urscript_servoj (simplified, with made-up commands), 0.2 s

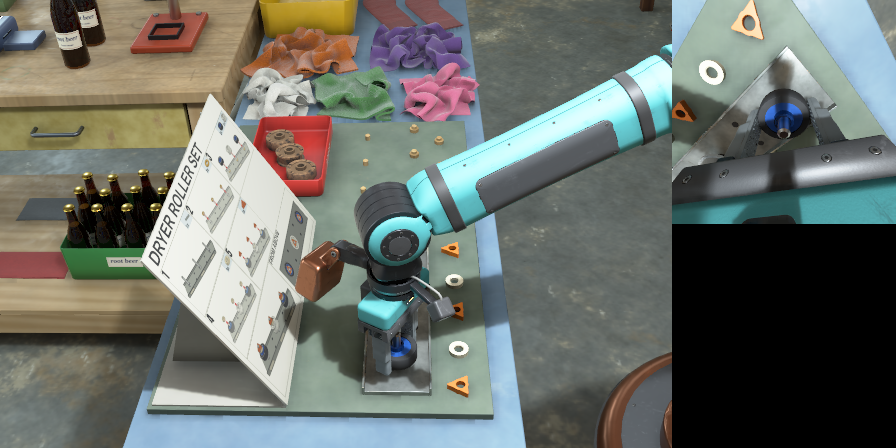R joints -24 4 108 0 69 44, 621 247 49, 0 0 -100, 35 94 0, 57. Camera 453 1031 882, 23 -76 -60, -97 -24 -7
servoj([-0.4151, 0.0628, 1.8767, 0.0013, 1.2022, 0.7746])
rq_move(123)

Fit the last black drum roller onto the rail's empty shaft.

servoj([-0.4160, 0.0606, 1.8799, -0.0058, 1.1962, 0.7781])
rq_move(88)
